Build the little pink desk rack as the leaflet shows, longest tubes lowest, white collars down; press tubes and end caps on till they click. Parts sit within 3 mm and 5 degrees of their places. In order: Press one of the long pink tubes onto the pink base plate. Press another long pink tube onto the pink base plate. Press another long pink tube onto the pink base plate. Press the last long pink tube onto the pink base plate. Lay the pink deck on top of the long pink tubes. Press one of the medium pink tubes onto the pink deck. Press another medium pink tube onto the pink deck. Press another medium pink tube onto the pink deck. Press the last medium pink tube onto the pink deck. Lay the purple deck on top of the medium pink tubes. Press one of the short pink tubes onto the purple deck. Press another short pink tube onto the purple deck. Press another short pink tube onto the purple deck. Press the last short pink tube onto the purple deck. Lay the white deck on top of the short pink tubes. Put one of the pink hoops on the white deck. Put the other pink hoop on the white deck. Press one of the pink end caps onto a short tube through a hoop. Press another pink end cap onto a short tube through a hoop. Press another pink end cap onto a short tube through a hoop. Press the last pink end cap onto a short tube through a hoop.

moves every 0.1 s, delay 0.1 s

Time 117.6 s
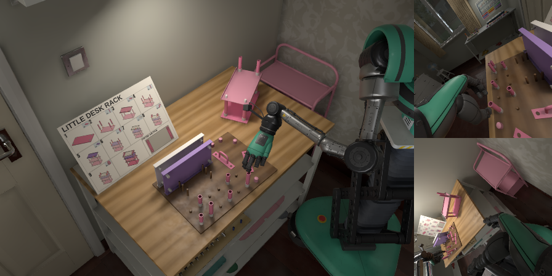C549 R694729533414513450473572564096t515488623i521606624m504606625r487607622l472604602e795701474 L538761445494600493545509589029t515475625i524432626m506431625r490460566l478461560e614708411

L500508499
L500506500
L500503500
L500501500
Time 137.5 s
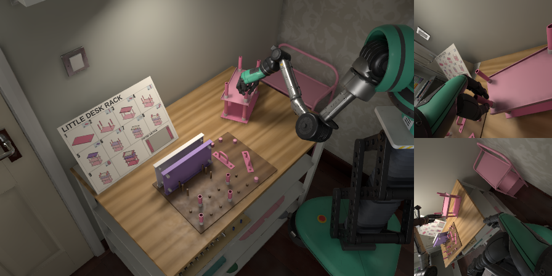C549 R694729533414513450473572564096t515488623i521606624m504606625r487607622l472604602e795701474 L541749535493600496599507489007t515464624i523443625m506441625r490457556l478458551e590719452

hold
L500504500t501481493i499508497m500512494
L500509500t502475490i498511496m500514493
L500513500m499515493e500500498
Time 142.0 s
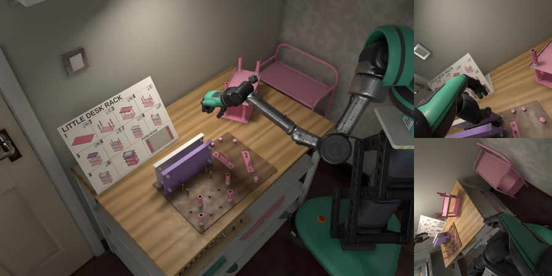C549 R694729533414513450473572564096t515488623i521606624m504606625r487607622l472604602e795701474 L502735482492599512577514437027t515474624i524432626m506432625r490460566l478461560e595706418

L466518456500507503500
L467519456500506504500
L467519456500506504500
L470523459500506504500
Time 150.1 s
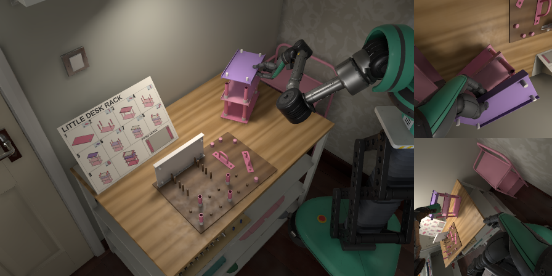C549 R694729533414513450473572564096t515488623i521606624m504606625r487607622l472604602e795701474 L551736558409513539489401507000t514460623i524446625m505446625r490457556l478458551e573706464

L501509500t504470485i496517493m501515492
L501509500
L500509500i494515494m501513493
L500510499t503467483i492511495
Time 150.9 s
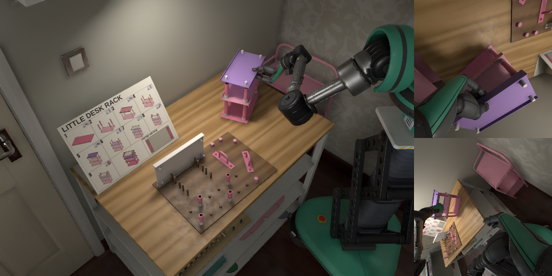C549 R695729533414512450473572564096t515488623i521606624m504606625r487607622l472604602e795701474 L551740558409511539490401505000t514464624i523450624m506450624r490457556l478458551e574706464

hold
Lm497510494
L500507500t506462482i502510495m498508495
L500502501
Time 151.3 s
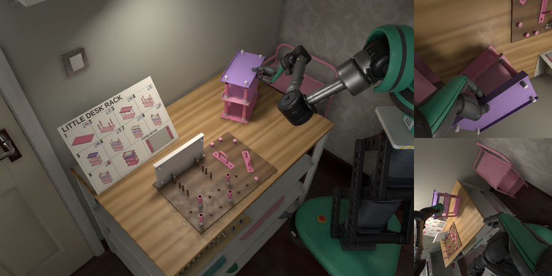C549 R695729533414512450473572564096t515488623i521606624m504606625r487607622l472604602e795701474 L551741558409512539490401506000t514466625i518453623m507452623r490457556l478458551e574707464

L500496500
L499492500499500500500i495513493m497509494e500500500
L499488499t503465483i493516492m497511493
L500489499
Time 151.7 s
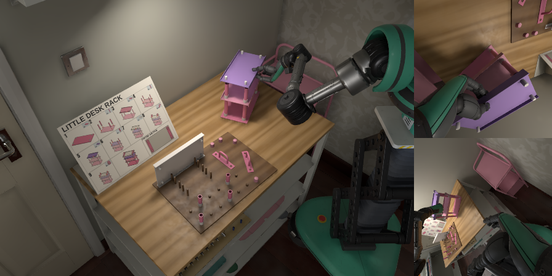C549 R694729533414512450473573564096t515488623i521606624m504606625r487607622l472604602e795701474 L551739558409513540489401507000t516463624i527450624m508449624r490457556l478458551e573706464

Lt504467484i492517491m498513492
L500497501m501515491
hold
L500499500
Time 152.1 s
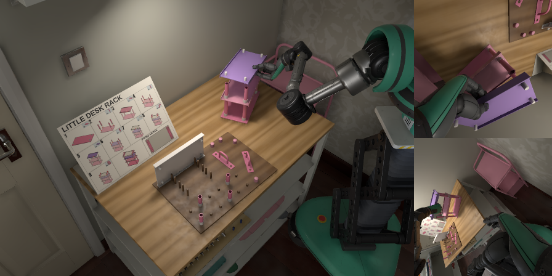C549 R694729533414512450473572564096t515488623i521606624m504606625r487607622l472604602e795701474 L551736558409513539489401507000t514462624i524450624m506448624r490457556l478458551e573706464

Li494518490m498514492
hold
L500500500502498500500
L500501500503497499500
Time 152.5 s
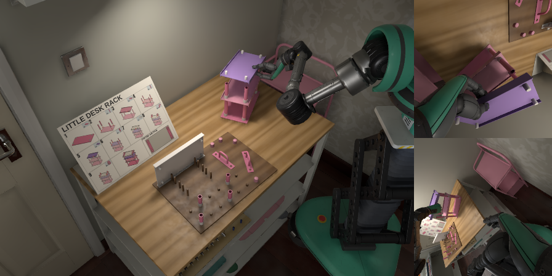C549 R694729533414513450473572564096t515488623i521606624m504606625r487607622l472604602e795701474 L551736558409513539489401507000t515463624i524450624m508449624r490457556l478458551e573706464

L501501500504496498500
L500501500504496498500
L500501500504496499500t507467484i495519490m497513492
L500501500503497499500
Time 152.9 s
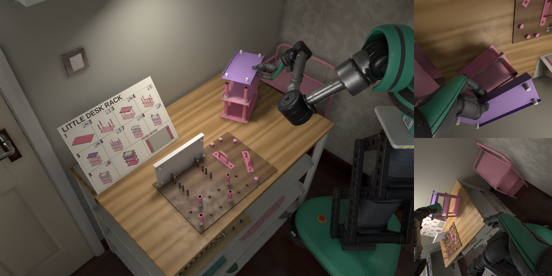C549 R694729533414513450473572564096t515488623i521606624m504606625r487607622l472604602e795701474 L550737558407513535486401501000t515463624i524450624m508449624r490457556l478458551e575708464

L501504500502498499500
L500506500
L500508500
L500508500
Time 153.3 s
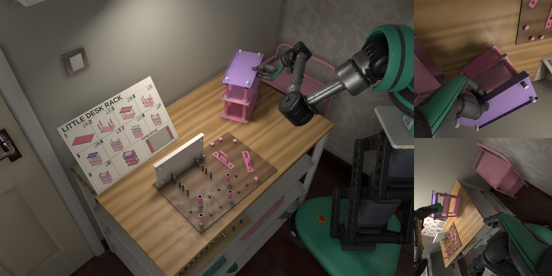C549 R694729533414512450473572564096t515488623i521606624m504606625r487607622l472604602e795701474 L550739558406513533485401498000t515462624i522449625m506449624r490457556l478458551e576708464

L501508499
L501508499
L500506500
L500503500
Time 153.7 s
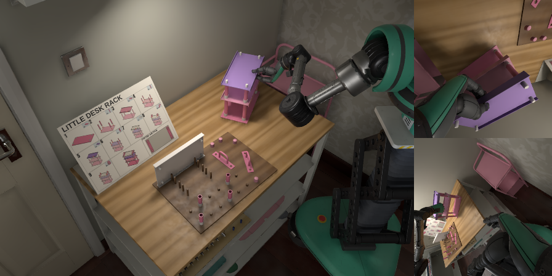C549 R694729533414513450473572564096t515488623i521606624m504606625r487607622l472604602e795701474 L551742558406513533485401498000t515462624i522449624m506448624r490457556l478458551e576709464

L500501500
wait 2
L500499500
Lt506475489i497515492m499510494
Lt502491497i499505498m500504498
L500498500t500501500i500499500m500499500
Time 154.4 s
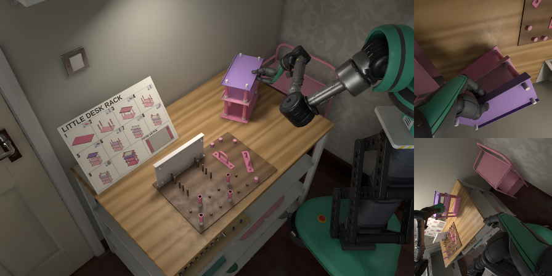C549 R694729533414512450473572564096t515488623i521606624m504606625r487607622l472604602e795701474 L551743558407513533485401498000t515463624i523450624m506448624r490457556l478458551e576709464

Lt500501500m500499500
L500499500t500502500i500499500m500498500
Lt500502500i500498500m500498500
Lt500505500i500492500m500493500r500501501l500501501
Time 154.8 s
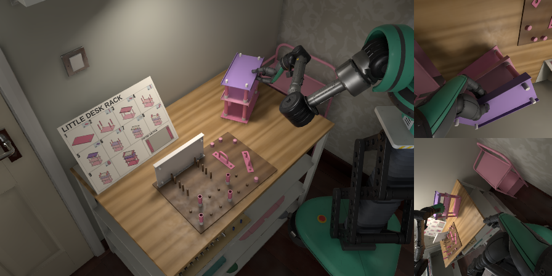C549 R694729533414512450473572564096t515488623i521606624m504606625r487607622l472604602e795701474 L551742558406513533485401498003t514465624i523447625m506446624r490457556l478458551e576709464

Lt500510500i501485500m500488500r500501502l501503503
Lt501507500i500486500m500489501r500502506l500501504
Li501492500r500501504l500501503
Ll500501506
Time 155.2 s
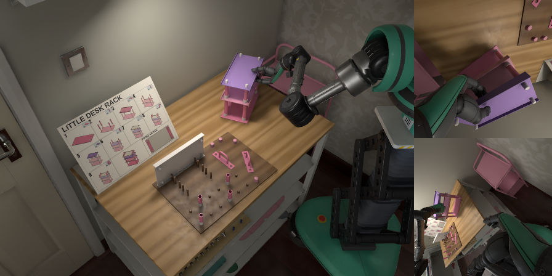C549 R694729533414512450473572564096t515488623i521606624m504606625r487607622l472604602e795701474 L551742558406513533485401498025t515473624i523433625m507434625r490459560l478460554e576709464

Lr500502503l501501504
L501500499r500502503l501500504
L506500497r500501503l501500502
L513500495r500500502
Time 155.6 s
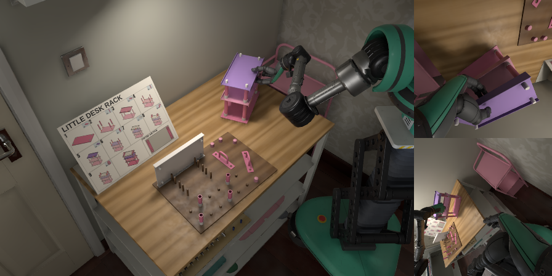C549 R694729533414512450473572564096t515488623i521606624m504606625r487607622l472604602e795701474 L551742558406513533485401498026t515474624i524432625m506433625r490461563l479461559e576709464

L519499493
L522499492r500499501
L515500494r500499501
hold
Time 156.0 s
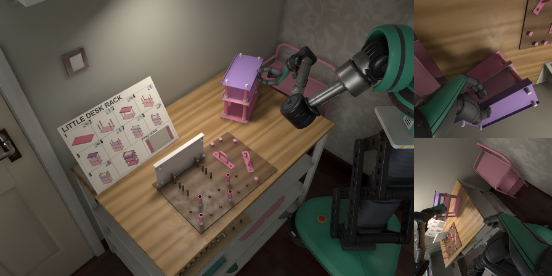C549 R694729533414512450473572564096t515488623i521606624m504606625r487607622l472604602e795701474 L559742555407513533485401498026t515474624i524432625m506433625r490460565l479461560e578710463

hold
hold
L507499498505494498500t500502500i500499500m500498500
L513498495510489495500
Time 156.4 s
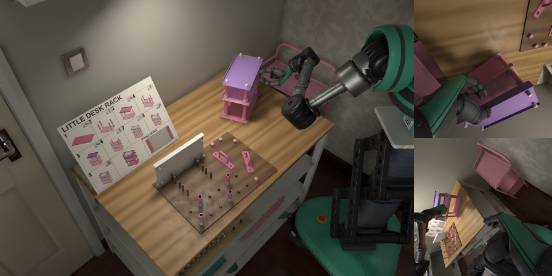C549 R694729533414513450473572564096t515488623i521606624m504606625r487607622l472604602e795701474 L559742555406513532485401498026t515474624i524432625m506433625r490460566l479461560e579711463

L515498494512486494500
L512500493513486495500
L509501492513485496500
L506502490513484496500
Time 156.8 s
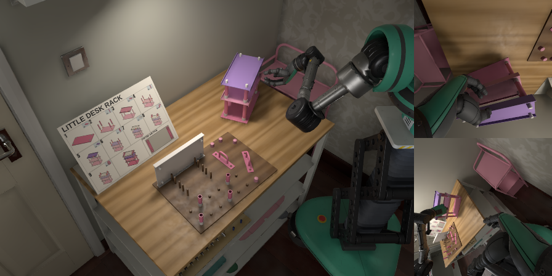C549 R694729533414512450473572564096t515488623i521606624m504606625r487607622l472604602e795701474 L565742552403516517480405477029t515476624i524432625m507431625r490460566l479461560e584716462

L504503489513484497500
L504505489513484498500
L502505488512484498500
L501506486512484498500
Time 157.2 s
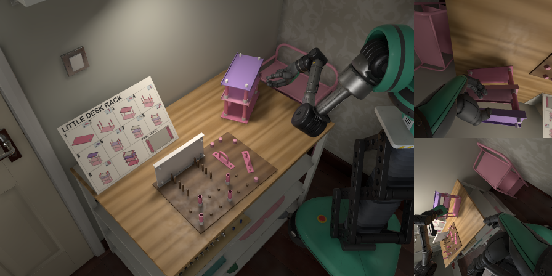C549 R694729533414513450473572564096t515488623i521606624m504606625r487607622l472604602e795701474 L567744547402519497484412456029t515476624i524431625m507431625r490460566l479461560e590719460

L499507485512484499500
L497507484511483500500
L495508483511483500500
L495508482510483501500
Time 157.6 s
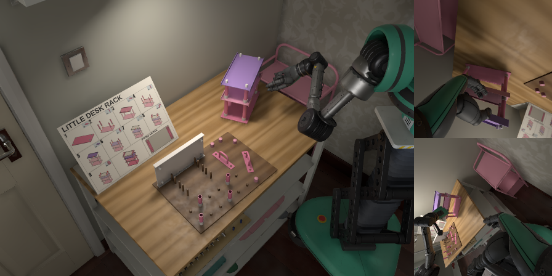C549 R694729533414513450473572564096t515488623i521606624m504606625r487607622l472604602e795701474 L566747540405522478495420440029t515476624i524431625m507431625r490460566l479461560e594722456

L494508481510482501500
L493508480510482501500
L491509479510482502500
L490509479509482502500
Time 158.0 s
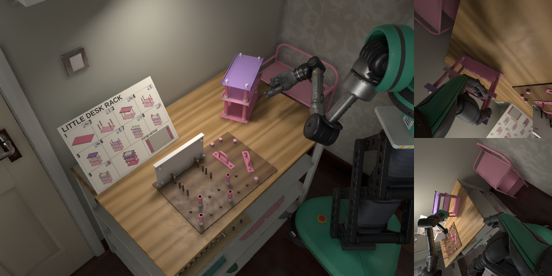C549 R694729533414512450473572564096t515488623i521606624m504606625r487607622l472604602e795701474 L564751531413526459513430429029t515476624i524431625m507431625r490460566l479461560e599723452

L489509478509482502500
L489509478508482502500
L488509477508482503500
L487508477508481503500
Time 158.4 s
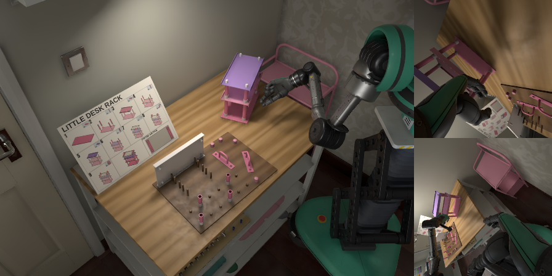C549 R694729533414512450473572564096t515488623i521606624m504606625r487607622l472604602e795701474 L560755521425530441533440427029t515476624i524431625m507431625r490460566l479461560e603724449

L487508476508481502500
L486508476507481502500
L486508476507482503500
L485508476507482503500
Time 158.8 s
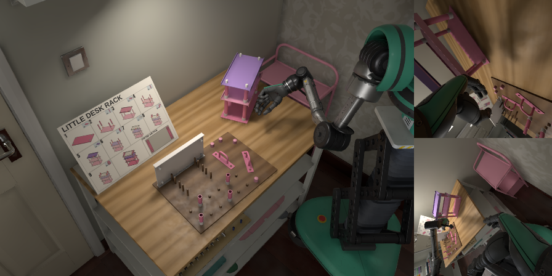C549 R694729533414512450473572564096t515488623i521606624m504606625r487607622l472604602e795701474 L555758511442535426554449433029t515476624i524431625m507431625r490460566l479461560e606725447

L485507475507481503500
L485507475507481503500
L485506476507481503500
L484506475507481503500
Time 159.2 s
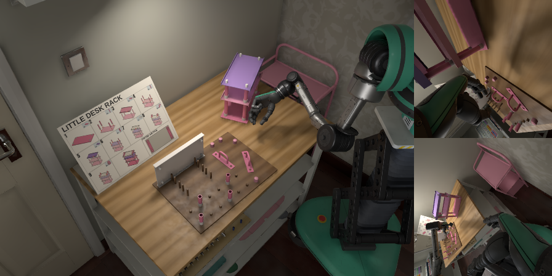C549 R694729533414512450473572564096t515488623i521606624m504606625r487607622l472604602e795701474 L549762500461541417573458445029t515476624i524431625m507431625r490460566l479461560e609726446

L484506475507481503500
L484505475507482503500
L484504476507482504500
L484504476507481504500
